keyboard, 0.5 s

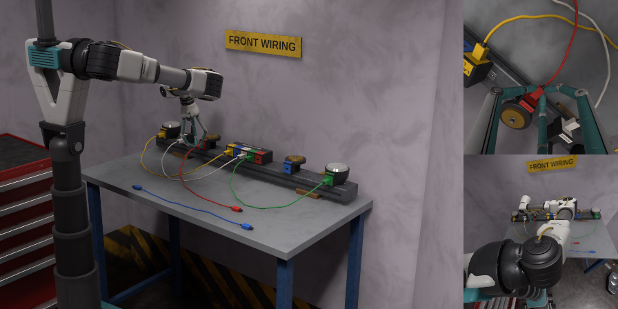R -152 785 2425, 17 98 14, -87 8 48, 14, tips 0 -15 198, 10 8 198, -7 10 197. Base. Camera 885, 0 32 95, 100 0 0

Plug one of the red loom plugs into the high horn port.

> d7 r2 w9 z3 thumb 0 2 -1 index -2 -1 -2 middle 2 -3 -1
